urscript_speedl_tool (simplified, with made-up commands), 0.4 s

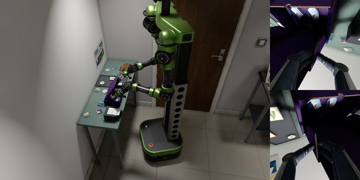R -241 1351 1564, -78 58 -23, 4 -31 -95, 0, tips 0 -9 143, 12 6 144, -12 6 144. L -278 1350 1357, -65 58 49, -39 31 -87, 0, tips 0 11 143, 12 -3 145, -12 -6 144. Base. Camera 2364, -3 69 72, 100 4 0

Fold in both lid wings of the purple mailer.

right: speedl(in_tool([0.086, -0.012, 0.003, -0.09, -0.59, -0.32]), a=5)
right: rq_move(255)
right: set_thumb([0.000, 0.000, 0.000])
right: set_index([0.000, -0.002, -0.005])
right: set_middle([0.000, 0.000, 0.000])
left: speedl(in_tool([0.087, 0.013, 0.000, 0.06, -0.60, 0.33]), a=5)
left: rq_move(255)
left: set_thumb([0.000, 0.000, 0.000])
left: set_index([0.000, 0.004, -0.003])
left: set_middle([0.000, 0.000, 0.000])
set_base([0.000, 0.000, 0.000])
